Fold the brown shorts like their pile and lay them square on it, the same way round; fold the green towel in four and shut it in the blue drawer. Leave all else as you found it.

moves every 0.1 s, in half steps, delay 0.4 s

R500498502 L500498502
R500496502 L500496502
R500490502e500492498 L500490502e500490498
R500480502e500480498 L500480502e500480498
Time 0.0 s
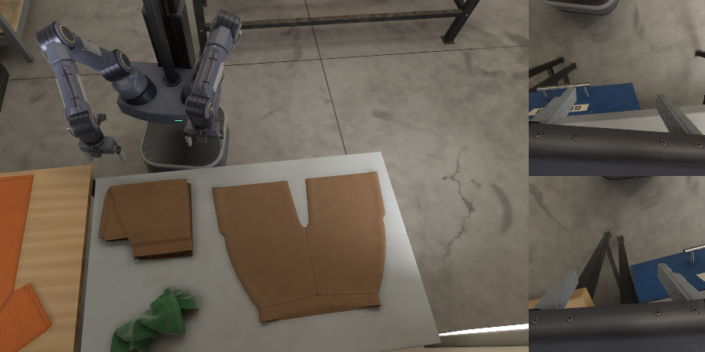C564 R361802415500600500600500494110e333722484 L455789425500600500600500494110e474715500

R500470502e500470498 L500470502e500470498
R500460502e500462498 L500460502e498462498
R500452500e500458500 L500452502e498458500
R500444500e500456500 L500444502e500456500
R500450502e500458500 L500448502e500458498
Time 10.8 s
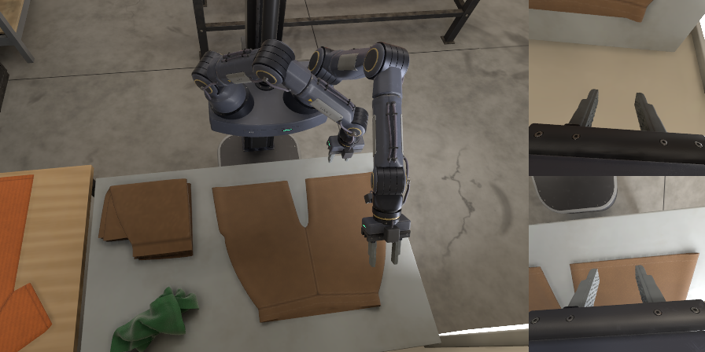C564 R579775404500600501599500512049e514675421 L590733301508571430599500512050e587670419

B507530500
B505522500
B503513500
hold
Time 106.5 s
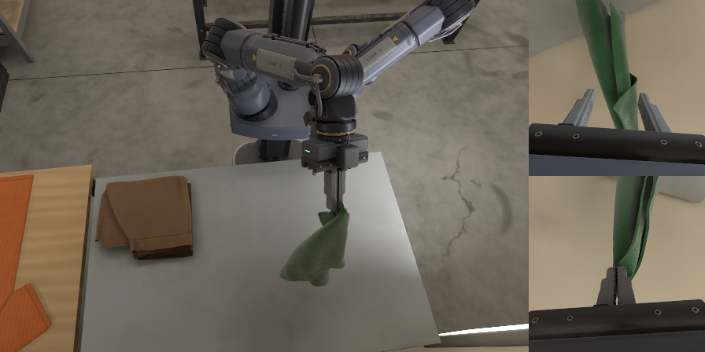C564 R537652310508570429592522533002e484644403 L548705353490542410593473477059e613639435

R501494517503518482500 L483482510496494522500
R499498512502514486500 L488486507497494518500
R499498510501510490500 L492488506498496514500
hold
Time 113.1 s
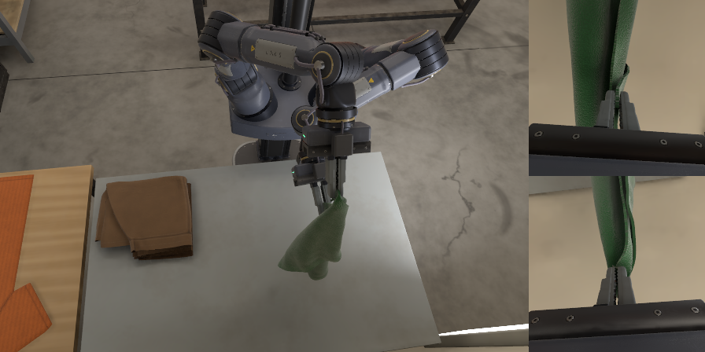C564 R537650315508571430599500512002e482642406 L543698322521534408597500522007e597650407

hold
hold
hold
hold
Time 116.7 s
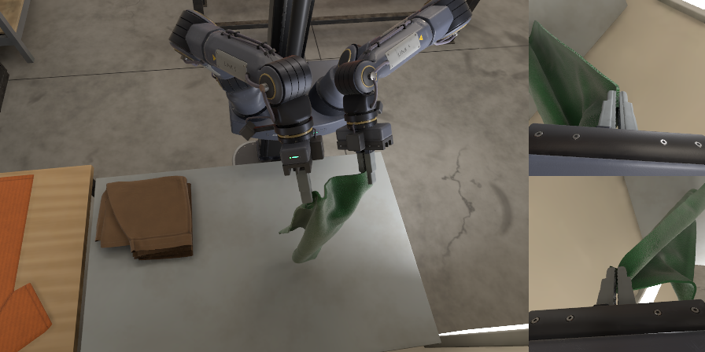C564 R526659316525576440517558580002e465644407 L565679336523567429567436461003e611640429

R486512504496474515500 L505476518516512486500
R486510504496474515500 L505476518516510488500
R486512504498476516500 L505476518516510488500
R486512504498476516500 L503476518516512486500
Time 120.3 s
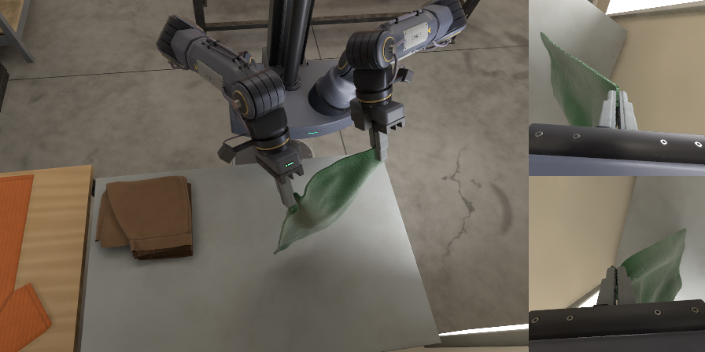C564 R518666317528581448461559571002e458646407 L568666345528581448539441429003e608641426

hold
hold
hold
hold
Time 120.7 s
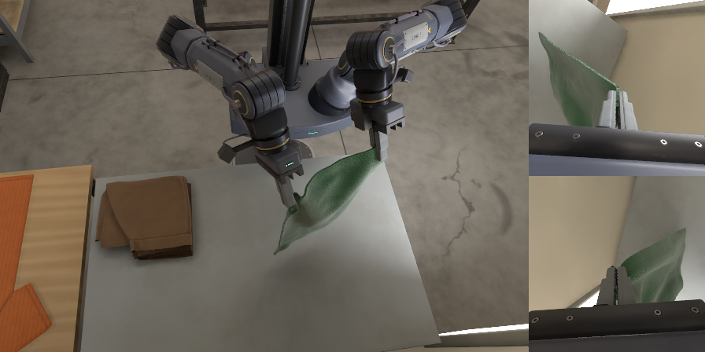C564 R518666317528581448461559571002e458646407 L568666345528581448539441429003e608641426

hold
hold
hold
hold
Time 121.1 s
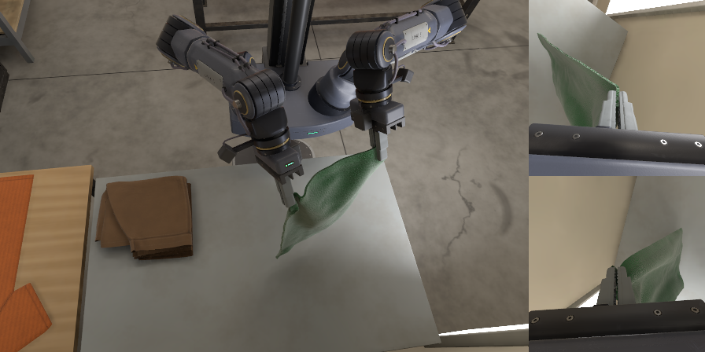C564 R518666317528581448461559571002e458646407 L568666345528581448539441429003e608641426

hold
hold
R496498507502496501500 L498500514502498501500
R491500510503494503500 L495500526502496501500
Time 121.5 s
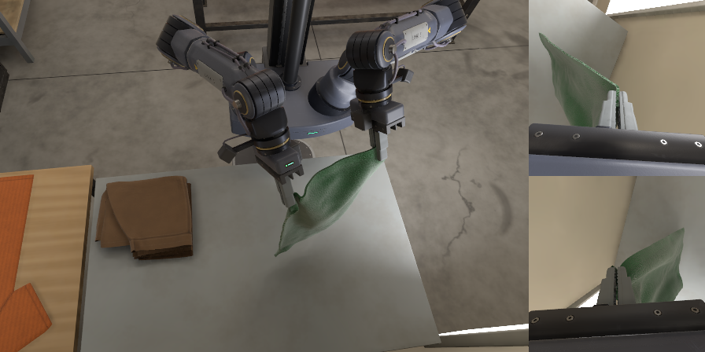C564 R518666317528581448461559571002e458646407 L568666345528581448539441429003e608641426

R485500517503492503500 L490500537503492503500
R484500520505490504500 L487500546505490504500
R481502522505490504500 L484502549507490504500
R482504520507488504500 L482504549507490504500
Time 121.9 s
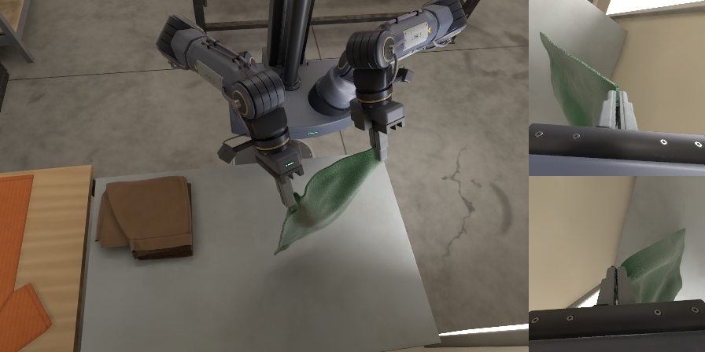C564 R517666317529581449460559571002e458646407 L568666345528581449540442429003e608641426

R481504517507488506500 L481506546507490504500
R482506518507488506500 L481506546507488504500
R482506518505490504500 L481506545507488504500
R481506517505490504500 L479506544507490504500
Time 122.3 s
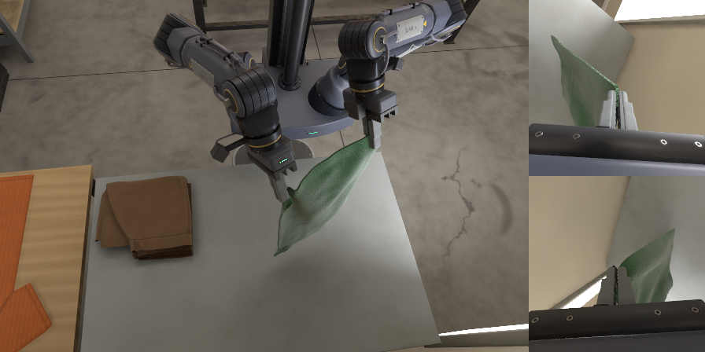C564 R514667320530583454455555570002e456646408 L566667354530583453545445430003e607639428

R481508515505490504500 L479506544507490506500e495502496
R482508513507488506500 L478508542507488506500e493500496
R484510514507488506500 L476512539505488504500e489496501
R484514512505490505500 L474514538505490504500e485492508
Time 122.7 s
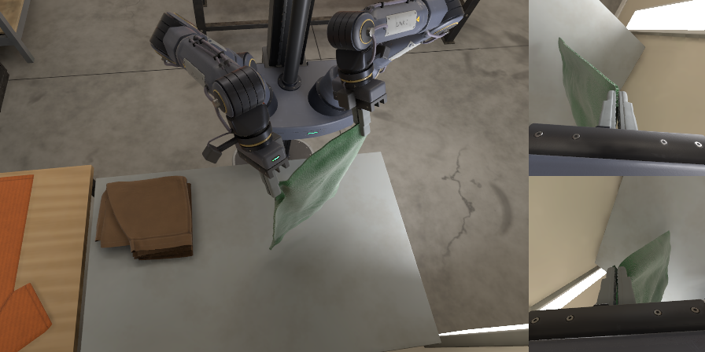C564 R510668324531586460447550568002e454647409 L561668363531586460553449432003e605638430

R482518512505490505500 L474516538505490505500
R482518512505490505500 L475518537505490505500
R485516508503492503500 L480516527505492505500
R488512505503496503500 L486512521505494504500
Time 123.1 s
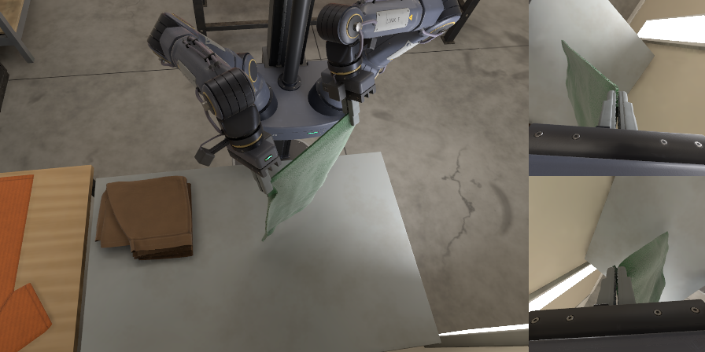C564 R506670326531589466440545566002e452647409 L556670371531589466559454434003e603638430

R493506502501498502500 L492506514
hold
hold
hold
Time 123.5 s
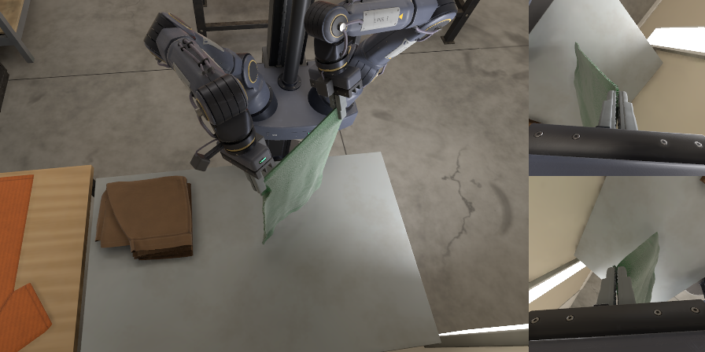C564 R503674328530591471434542563002e450648410 L551674378530591471565458437003e601637430

hold
hold
hold
hold
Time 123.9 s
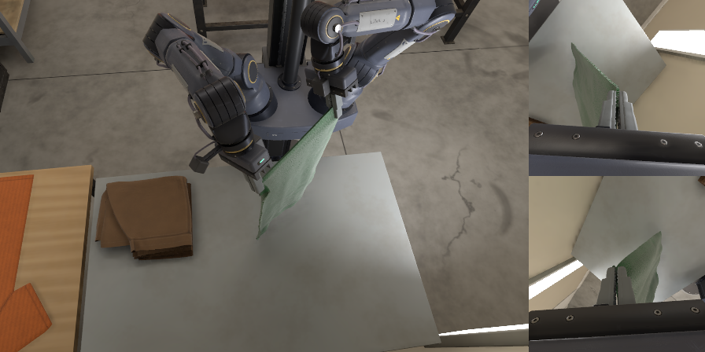C564 R502675329530591473433541562002e450648410 L549675379530591472566459437003e600637430

R504506495 L511506497
R512516487 L517516490498498499500
R521528477498502499500 L528528481
R527536472496502499500 L534536476499500498500
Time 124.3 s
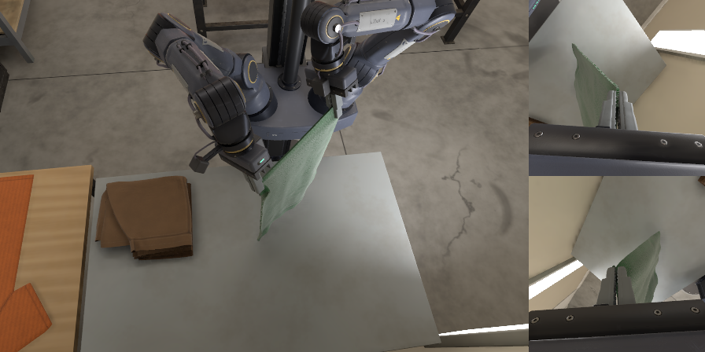C564 R502675329530591473433541562002e450648410 L549675379530591472566459437003e600637430

R532538469 L537538473
R532538468496500499500 L537538471499500498500
R532538468497500497500 L539536472497500497500
R532536468495502496500 L537536471497500497500
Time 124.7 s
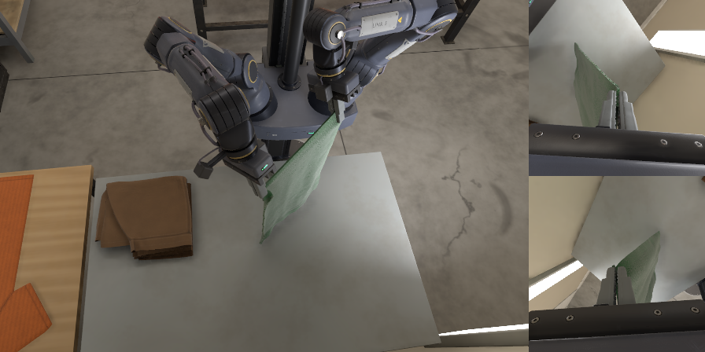C564 R505678326530591473433541562002e451649407 L552678377530591472567459438003e602637430

R532536468 L539536472497500497500
R532534468496500499500 L539536472497500497500
R533536466495500496500 L540536470497500497500
R533536466495502496500 L537536471497500497500
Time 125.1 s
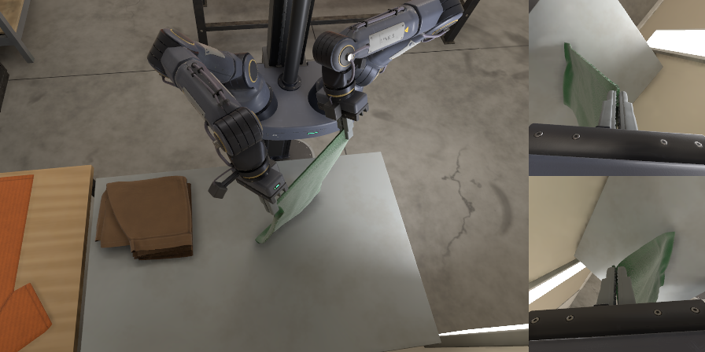C564 R511687320532590471434543561002e453652401 L559687370532590471566457438003e605638431

R532536468495502496500e514526466 L537536471495500495500
R532534468495502496500e514528466 L537536471495500495500
R530534467495500496500 L537536471497500497500
R532536468495500496500 L539536472495500496500
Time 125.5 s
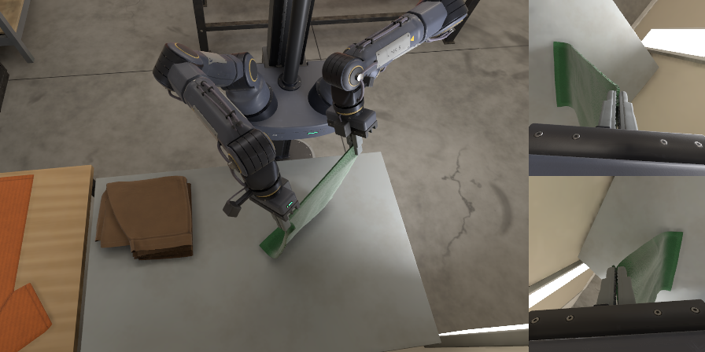C564 R519694313534589469435546560002e456656395 L566695363533589469565454439003e608639430

R532538468495502496500 L539538472495500495500
R530536467495502496500 L537538471495500495500
R531538465493502496500 L537538471495500495500
R532536468493502496500 L539538472
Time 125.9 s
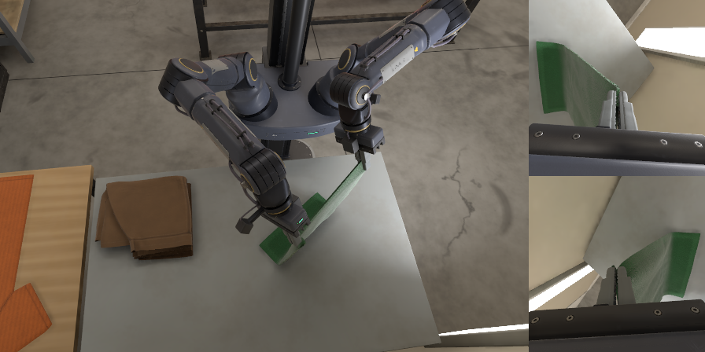C564 R526702306536587467436549559002e459661389 L573702357536587466563451440003e610640429

R530536469495502496500 L537538473497500495500
R530536467495500496500 L537538471495500495500e511518476
R530538467495500496500 L537538471495500495500
R530538467493502496500 L537540471495500495500
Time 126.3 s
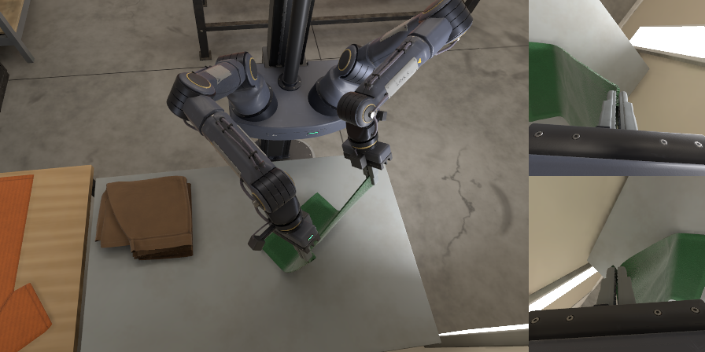C564 R533710300539585465438552558002e463666383 L580710350538585464562447442003e611642426

R530538469493502496500 L537538473495500495500
R530538469495502496500 L536538475495500496500
R530538469495500496500 L537538473495500496500
R530538469495500496500 L537540473497500495500
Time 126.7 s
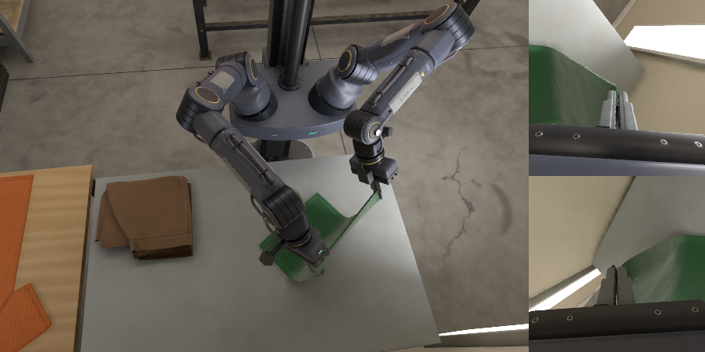C564 R540719293541583463439555557002e468672378 L587719344541583462560444443003e613645422

R528540468495502496500 L535540472497500495500
R528538468495502496500 L535540472495500495500
R528538468493502496500 L536540475495500495500
R527538470495502496500 L534540474495500495500
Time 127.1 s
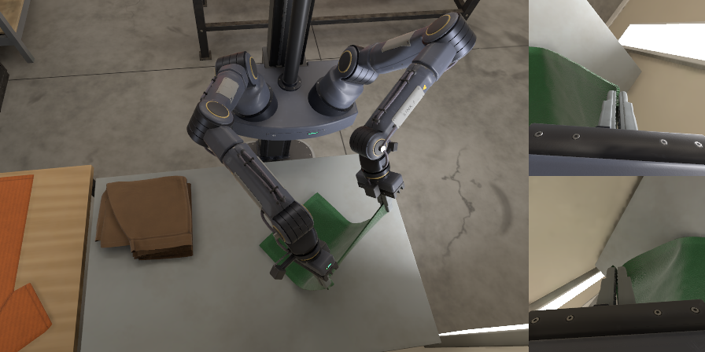C564 R547727287543581460441559555002e474679373 L594727337543581459559441445003e614648417

R522530475495502496500 L528532481
R514522481 L522522488497500497500
R505510491 L514510496
L508504500
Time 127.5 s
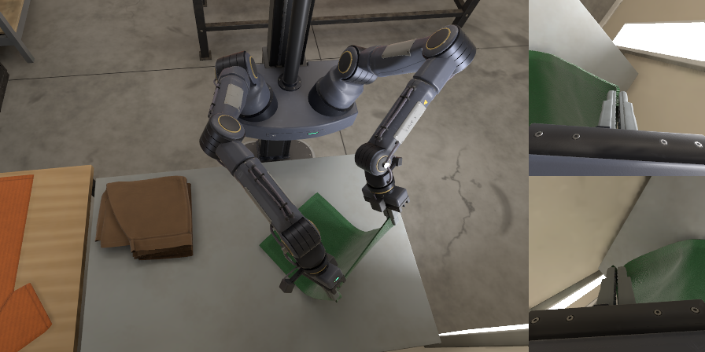C564 R553736281545579458442562554002e480687369 L600736331545578457557438446003e615652412

hold
R496496499498500499500
hold
hold
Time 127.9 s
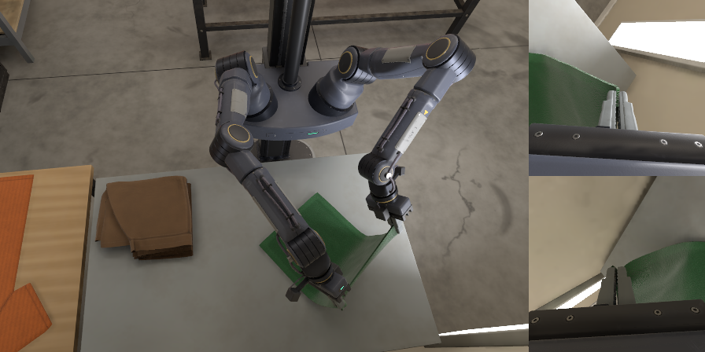C564 R557741277547577457444563553002e485692367 L604741328546577456556436447003e616655409

hold
hold
R490500507498502499500 L497502510
R483502516498504499500 L491508518501502498500
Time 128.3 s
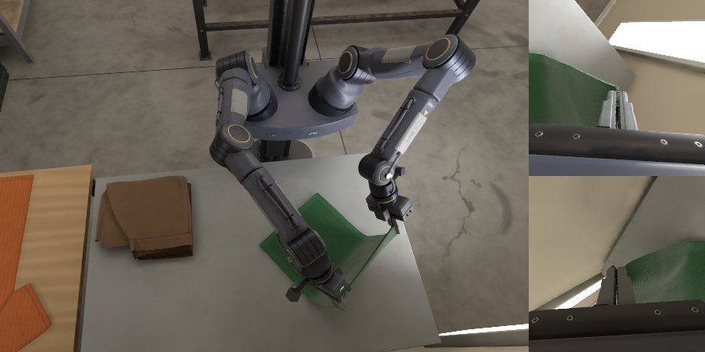C564 R557741277547577457443564552002e485692367 L604741327546577456556436447003e616655409

R475506528498506499500 L484514529501506498500e504502499
R469510537500506500500 L478518533500506500500
R468516541500506500500e448478514 L475520537500506500500
R468516541500506500500 L473522536500506500500
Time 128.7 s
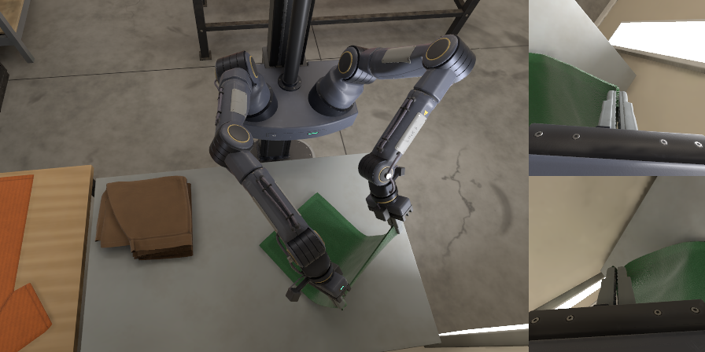C564 R557741278547577457444564552002e484692367 L604741328546577456556436448003e615655409

R468518541 L473522538
R468518541500504500500 L473522538501504498500
R468520541 L473522536
R468520541 L473524536500500500500
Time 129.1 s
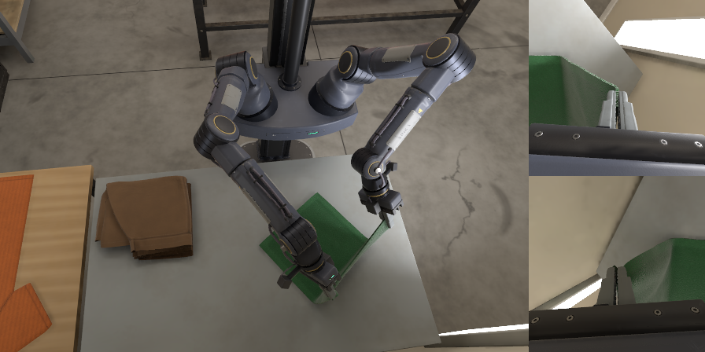C564 R552744284545577455446564554002e475686370 L599745334545577454554436445003e615655409

R468522539 L473524536
R468524539 L473524538502500501500
R469524537 L473524536
R469524537502502501500 L473524536
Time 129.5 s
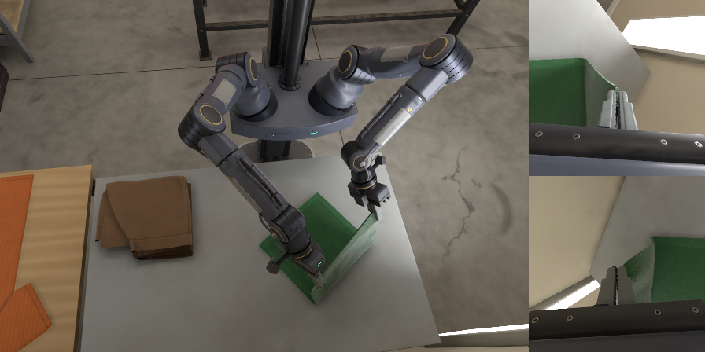C564 R545748293544577454447564556002e467680374 L593750341544577453552436444003e613654408

R469528537 L474526534
R469528537 L474526534
R471528535499500502500 L476528533501500502500
R472528534 L477530531
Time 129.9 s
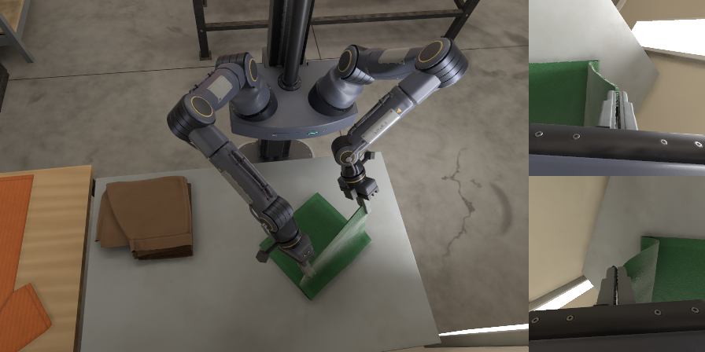C564 R539754301544577454447564556002e461676377 L588755348543577454553437444003e610656405

R474530534 L477532531e485524473
R472532534 L477532531
R472532534502500501500 L477532531
R472534532 L475534530
